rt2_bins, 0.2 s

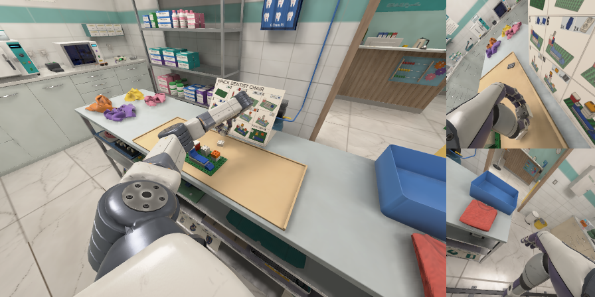R 351 -486 307, 0 0 -100, 100 0 0, 96, tips 15 -12 123, 21 106 124, 4 106 125, -13 107 122, -28 104 102. L 542 615 67, 0 0 -100, 32 -95 0, 25, tips 15 -28 124, 24 -68 125, 7 -68 125, -10 -40 60, -21 -39 54. Base. Head 52 39. Camera 104 67 518, 48 61 -63, 78 -62 0

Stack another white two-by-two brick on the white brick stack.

0 128 128 128 128 128 128 0 128 128 128 128 128 128 128 128 128 128 128 128 128 128 128 126 127 132 128 128 128 227 128 128 128 128 128 128 128 128 128 128 128 128 128 128 127 128 128 128 128 128
